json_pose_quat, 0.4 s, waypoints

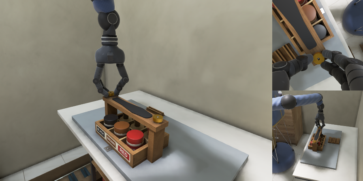R 726 -37 178, 0 -2 -100, -86 52 -1, 19, tips 0 -22 177, 15 20 178, -15 18 177. Base. Camera 445 -565 376, 58 75 -31, 80 -60 3
{"arm": {"position": [0.726, -0.037, 0.178], "rotation": [0.006, 0.492, -0.870, 0.007], "gripper": 0.019, "thumb": [0.000, -0.022, 0.177], "index": [0.015, 0.020, 0.178], "middle": [-0.015, 0.018, 0.177]}, "base": [0.000, 0.000, 0.000]}

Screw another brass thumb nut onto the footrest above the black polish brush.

{"arm": {"position": [0.725, -0.038, 0.178], "rotation": [0.007, 0.117, -0.993, 0.001], "gripper": 0.004, "thumb": [0.000, -0.010, 0.172], "index": [0.015, 0.011, 0.175], "middle": [-0.015, 0.010, 0.175]}}
